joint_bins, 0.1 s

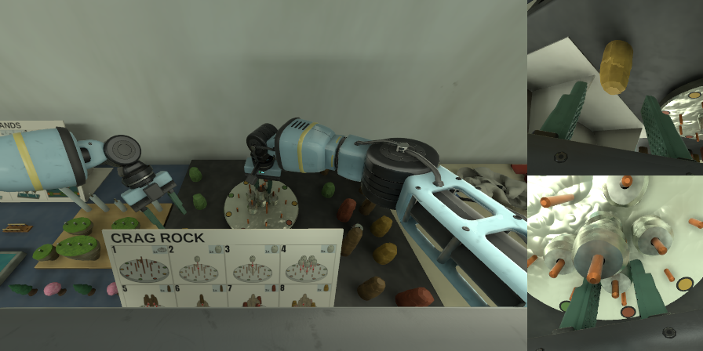R joints 97 0 -101 54 -89 76 -116, 556 1 58, 1 0 -100, 16 99 0, 32. L joints 111 54 -117 98 123 -71 83, 408 255 109, -32 -38 -87, 78 -63 -1, 56. Torso joints 491. Base. Head 0 46. Camera 129 0 566, 70 0 -72, 0 -100 0

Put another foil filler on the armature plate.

128 128 128 128 128 128 128 108 128 128 128 128 128 128 128 131 128 128 128 128 128 128
